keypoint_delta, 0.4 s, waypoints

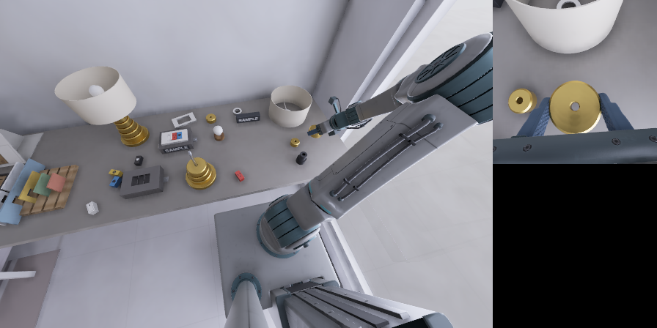R 334 589 547, -25 86 45, 88 0 48, 65. Base. Head -12 59. Camera 656, 0 85 52, 100 0 0

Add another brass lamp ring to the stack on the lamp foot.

R389448468489501440424500483 B500500500 E500499
